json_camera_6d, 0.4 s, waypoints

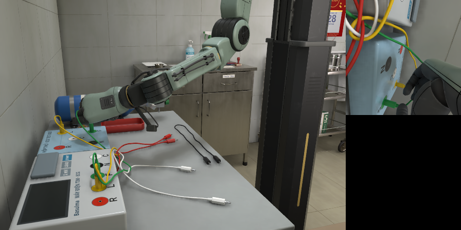R -246 16 930, -43 24 87, -87 12 -47, 10, tips 22 36 128, 23 77 131, 7 53 93, -14 48 79. Base. Camera 385, 0 -96 -29
{"arm": {"position": [-0.246, 0.016, 0.930], "rotation": [0.216, 0.964, -0.153, -0.875, 0.122, -0.469], "gripper": 0.010, "thumb": [0.022, 0.036, 0.128], "index": [0.023, 0.077, 0.131], "middle": [0.007, 0.053, 0.093], "ring": [-0.014, 0.048, 0.079]}, "base": [0.000, 0.000, 0.000]}

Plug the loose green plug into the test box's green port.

{"arm": {"position": [-0.244, 0.015, 0.929], "rotation": [0.202, 0.969, -0.143, -0.878, 0.114, -0.466], "gripper": 0.010, "thumb": [0.022, 0.036, 0.128], "index": [0.023, 0.077, 0.131], "middle": [0.009, 0.053, 0.091], "ring": [-0.014, 0.048, 0.079]}, "base": [0.000, 0.000, 0.000]}
